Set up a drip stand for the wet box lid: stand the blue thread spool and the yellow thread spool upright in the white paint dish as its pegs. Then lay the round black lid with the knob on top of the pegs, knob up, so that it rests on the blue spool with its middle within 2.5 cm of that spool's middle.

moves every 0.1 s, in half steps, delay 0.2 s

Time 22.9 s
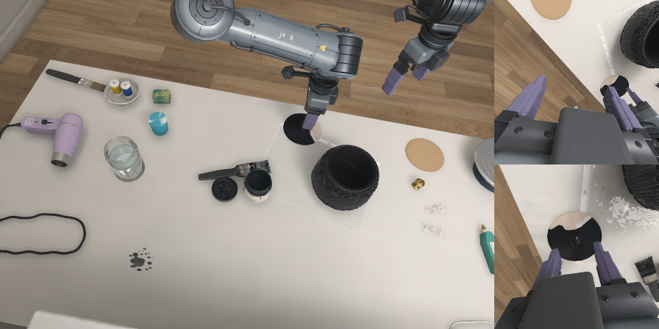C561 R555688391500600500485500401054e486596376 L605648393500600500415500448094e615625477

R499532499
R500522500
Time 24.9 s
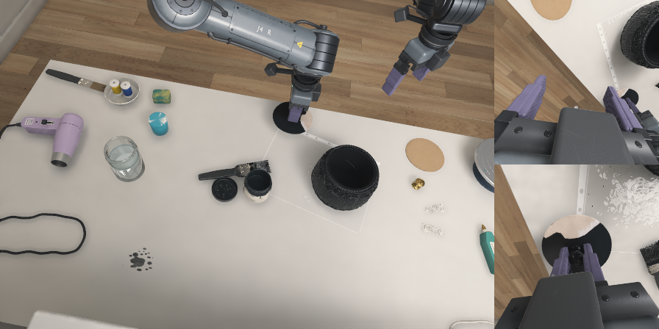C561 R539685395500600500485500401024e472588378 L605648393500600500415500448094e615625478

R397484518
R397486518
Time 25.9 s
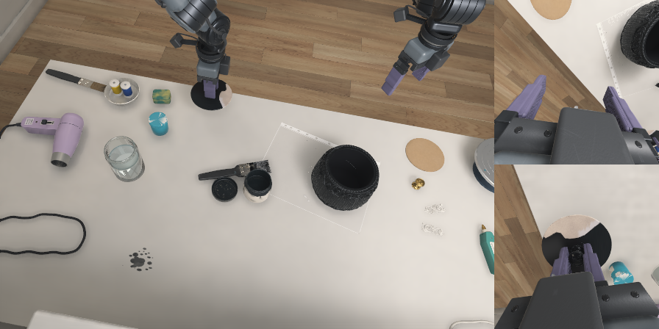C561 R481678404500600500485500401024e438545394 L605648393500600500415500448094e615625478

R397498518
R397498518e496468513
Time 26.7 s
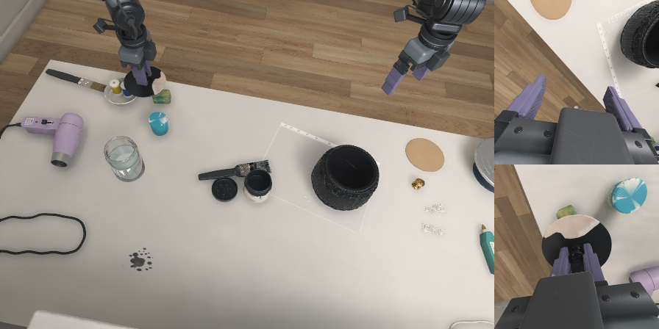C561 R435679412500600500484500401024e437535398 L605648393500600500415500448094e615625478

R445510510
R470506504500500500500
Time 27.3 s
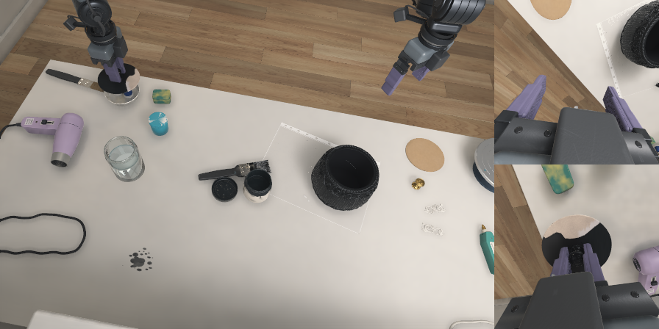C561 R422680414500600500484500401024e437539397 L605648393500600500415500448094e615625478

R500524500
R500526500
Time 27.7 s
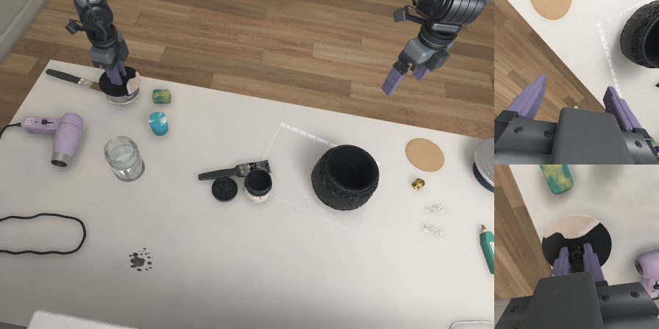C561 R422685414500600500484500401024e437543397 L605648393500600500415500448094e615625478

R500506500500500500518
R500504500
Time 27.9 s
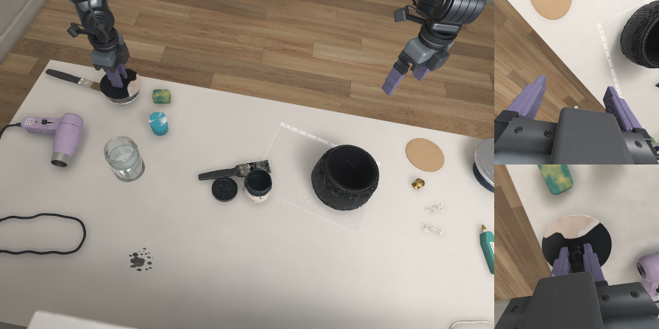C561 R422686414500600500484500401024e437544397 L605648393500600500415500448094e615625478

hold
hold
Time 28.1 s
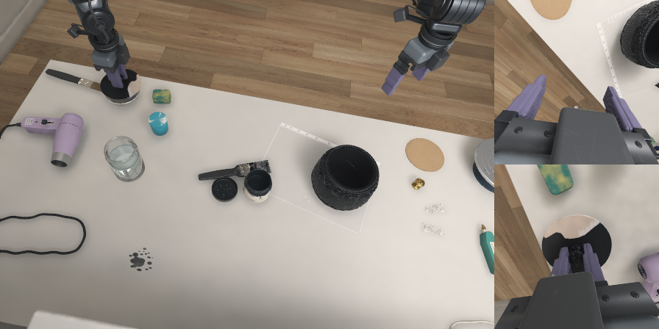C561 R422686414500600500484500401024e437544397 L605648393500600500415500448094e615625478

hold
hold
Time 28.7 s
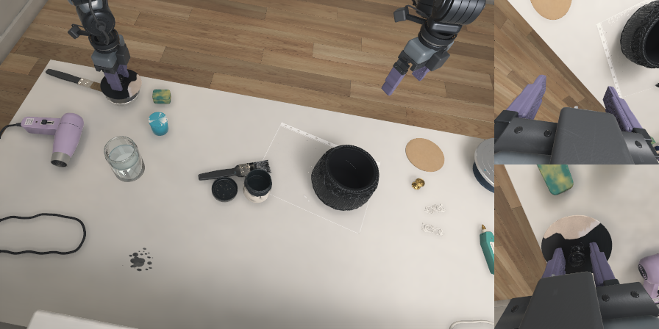C561 R422687414500600500484500401042e437545397 L605648393500600500415500448094e615625478

R497416500500500500540
R500408500500500500540
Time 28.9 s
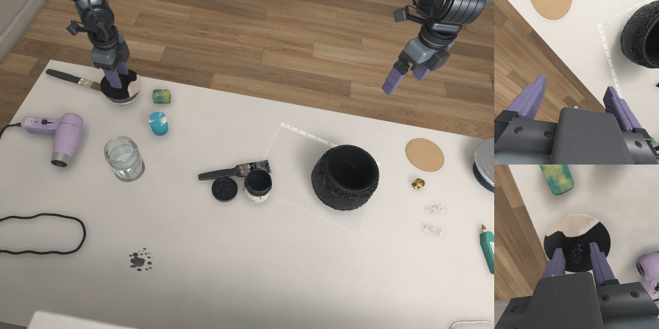C561 R422680414500600500484500401042e437538397 L605648393500600500415500448094e615625478

R500420500500500500540e510416516
R500442500500500500540
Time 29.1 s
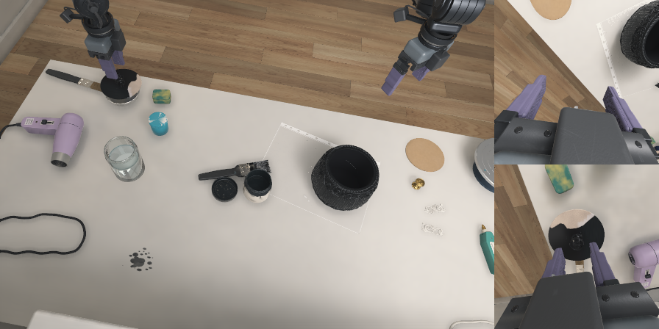C561 R422672414500600500484500401046e437533398 L605648393500600500415500448094e615625478

R501470501500500500527
hold
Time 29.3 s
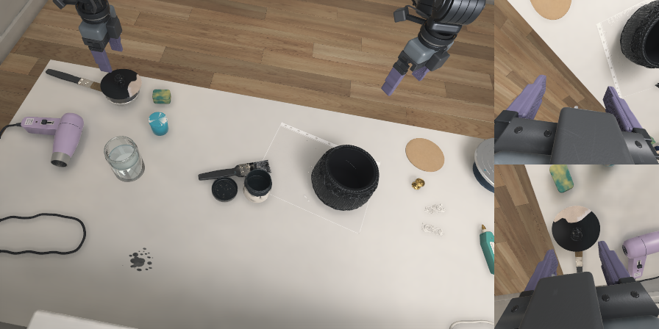C561 R422663414499600500484500401082e439520400 L605648393500600500415500448094e615625478

hold
R500500500
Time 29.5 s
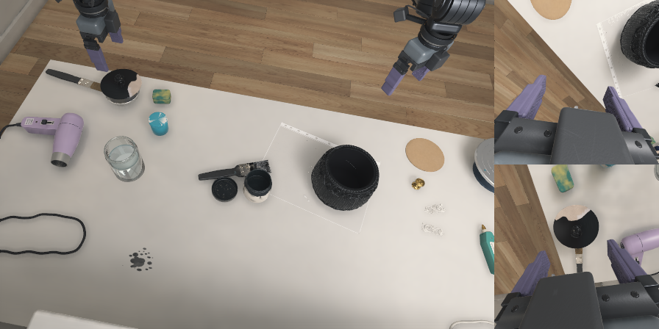C561 R422661414499600500484500401094e439519400 L605648393500600500415500448094e615625478

hold
hold
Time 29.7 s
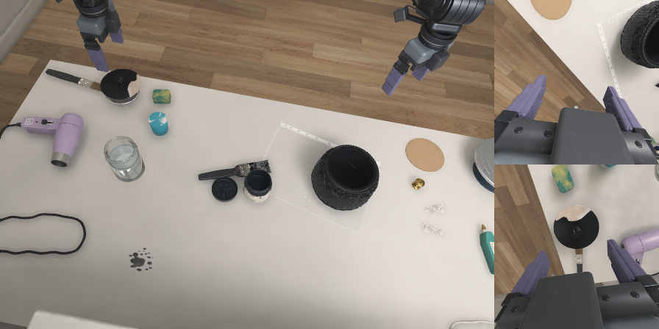C561 R422661414499600500484500401094e439519400 L605648393500600500415500448094e615625478

hold
hold
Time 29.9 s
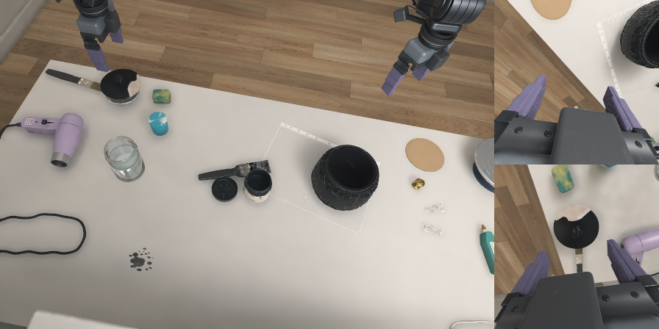C561 R422661414499600500484500401094e439519400 L605648393500600500415500448094e615625477

hold
hold
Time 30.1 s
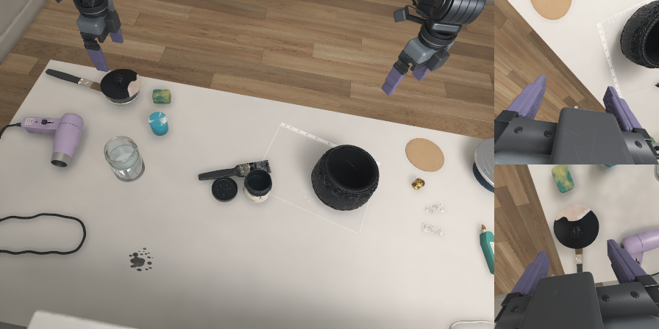C561 R422661414499600500484500401094e439519400 L605648393500600500415500448094e615625478

hold
hold
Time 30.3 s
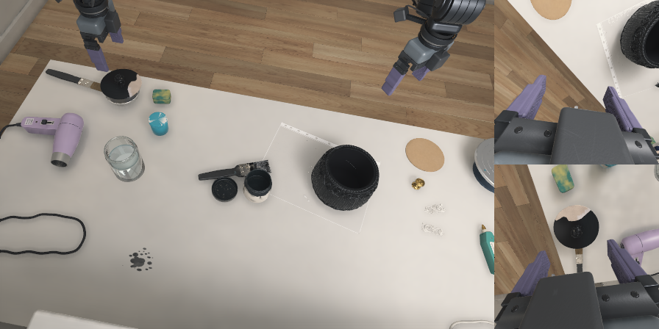C561 R422661414499600500484500401094e439519400 L605648393500600500415500448094e615625478

done
